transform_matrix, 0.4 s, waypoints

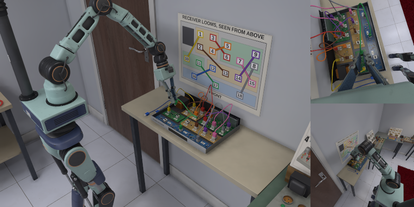R 532 -239 140, 0 -41 -91, -100 -2 1, 11. Base. Camera -383 -1221 991, 52 65 -55, 75 -65 -6
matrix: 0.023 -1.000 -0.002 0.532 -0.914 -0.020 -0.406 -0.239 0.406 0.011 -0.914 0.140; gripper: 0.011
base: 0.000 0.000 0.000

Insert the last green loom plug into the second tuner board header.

matrix: 0.013 -1.000 0.003 0.542 -0.758 -0.012 -0.653 -0.230 0.653 0.006 -0.758 0.135; gripper: 0.000
